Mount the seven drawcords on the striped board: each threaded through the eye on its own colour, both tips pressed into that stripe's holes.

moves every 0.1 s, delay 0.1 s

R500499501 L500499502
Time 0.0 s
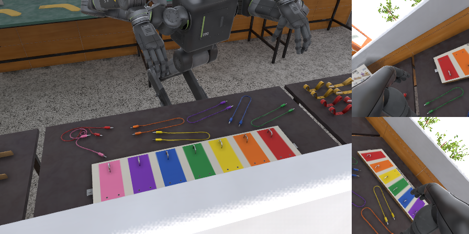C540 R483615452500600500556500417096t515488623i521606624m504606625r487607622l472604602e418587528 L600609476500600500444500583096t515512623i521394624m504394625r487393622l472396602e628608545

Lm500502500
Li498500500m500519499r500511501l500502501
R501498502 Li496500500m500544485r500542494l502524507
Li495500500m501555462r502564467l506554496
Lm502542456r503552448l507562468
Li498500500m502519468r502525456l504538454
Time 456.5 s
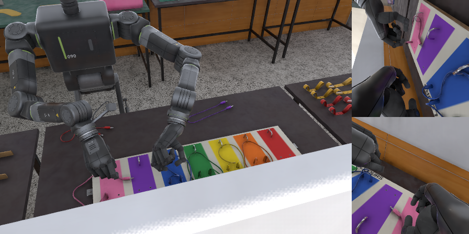C540 R453671381534594499532487406013t517527606i517567608m507544574r490540566l479539560e362651443 L498665379533571437588501547013t518473606i518433608m507457574r490460566l479460560e511634496

R500503505510511490500
R500505503508509492500
R500509502506507494500
R500506502
R499502502501501498500
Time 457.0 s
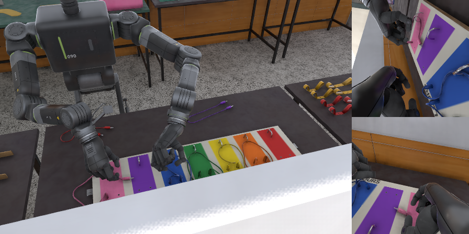C540 R455673383548587506514499401013t517527606i517567608m507544574r490540566l479539560e363656445 L498665379533571437589501547013t518473606i518433608m507457574r490460566l479460560e511634496

hold
hold
hold
R505504498500501501500t500501500i500499500e505492497
R511509495500502501500t500503499i500496499m500500499r500500499l500500499e508487495
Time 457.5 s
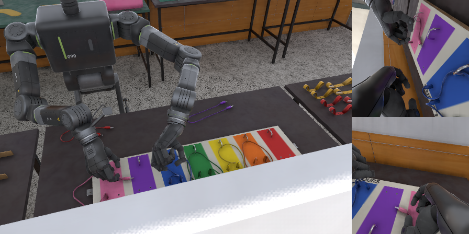C540 R455674384550586507513500401013t517527606i517567608m507544574r490540566l479539560e363657446 L498665379533571437589501547013t518473606i518433608m507457574r490460566l479460560e511634496

R512512495t500501500i500499500m500500501r500500501l500499500e508486495
R508512497500502500500t500503499i500497499m500500499r500500499l500500499e505490496
R503511499t500501501i500500501m500500501r500500501l500500501e501494498
R500510500t500501500i500498500l500501500e499498499
R498506500t500500501i500500501l500500501e499499500
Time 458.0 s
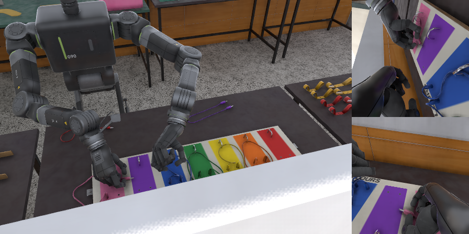C540 R460681382549587505510501401009t517530606i518564608m507543574r490540566l479539559e365652444 L498665379533571437589501547013t518473606i518433608m507457574r490460566l479460560e511634496

hold
R499499501
Rt500502500i500497500
Rt500505500i500495500
Ri500494500
Ri501495500
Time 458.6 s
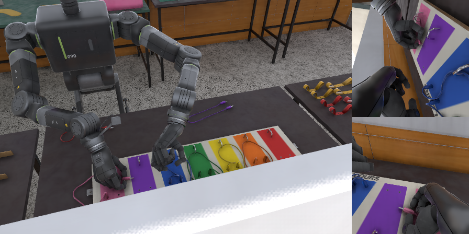C540 R459682381549587505510500401004t517533607i518561608m507543574r490540566l478539560e365652444 L498665379533571437589501547013t518473606i518433608m507457574r490460566l479460560e511634496

Ri501494500
Rt500497499i500499499
Rt500500499i500497498m500500499r500500499l500500499
Rt501503497i501496497m500500497r500500497l501500497
Rt501506497
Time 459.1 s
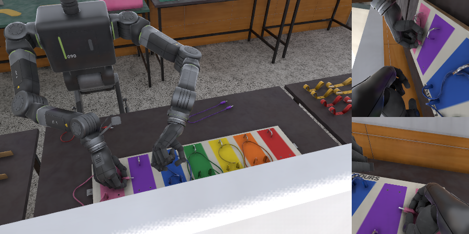C540 R459682381549587505510500401002t517533606i519556608m507543574r490540566l478539559e365652444 L498665379533571437589501547013t518473606i518433608m507457574r490460566l479460560e511634496

Rt501504498m500500497r500500497l501501497
Rt500503499i500497499m500500497r500500497l501500497
Rt500502500i500498499m500500497r500500497
Rm500500497r500500497l500500498
Rr499501498
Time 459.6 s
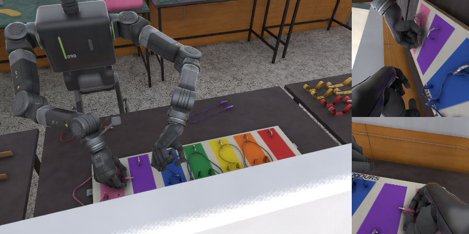C540 R460682381549587505510500401000t518535606i519556608m507544569r491540561l479539555e365652444 L498665379533571437589501547013t518473606i518433608m507457574r490460566l479460560e511634496

Rl500501499
hold
R499498501
R499496501
R499495500499500499500
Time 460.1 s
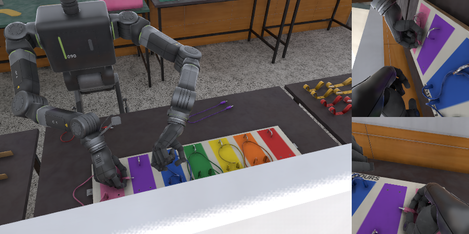C540 R460682381549587505510500401000t518534606i519556608m507544567r490541559l479540554e365652444 L498665379533571437589501547013t518473606i518433608m507457574r490460566l479460560e511634496

R498495500
R498494501
R498490501499499500500
R499487501497497503500
R499486500494495507500
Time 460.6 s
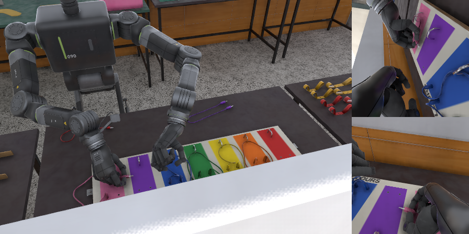C540 R459679381550587504511499401000t518534606i519556608m507543567r490541559l479540554e364651443 L498665379533571437589501547013t518473606i518433608m507457574r490460566l479460560e511634496

R499486501491492510500
R499487500489490512500
R499487499488489513500
R500488498488489513500e505483495
R501489497488489513500e504478493
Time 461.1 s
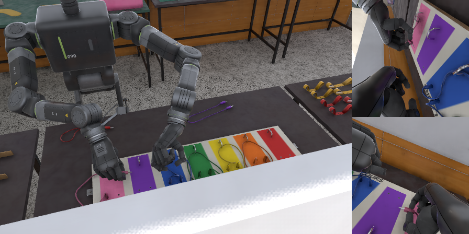C540 R459673380532594495527486405000t518534606i519556608m507543567r490541559l479540554e365646441 L498665379533571437588501547013t518473606i518433608m507457574r490460566l479460560e511634496

R501491495488489513500e504476493
R501493494488490513500e505475494
R501493493488490513500e506473495
R501493493488489513500e507472496
R501493493488489513500e508475498
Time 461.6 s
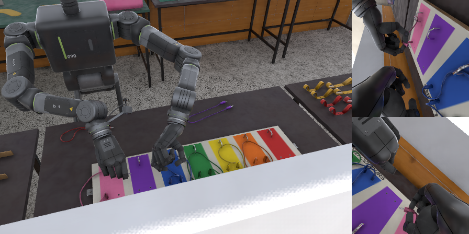C540 R459670377513597478549475416000t518534606i519556608m507543567r490541559l479540554e367634438 L498665379533571437588501547013t518473606i518433608m507457574r490460566l479460560e511634496

R502493493488489513500e510482500
R502493493488489513500
R502494492488489513500
R501494492487489513500
R501495493487489513500r500501500
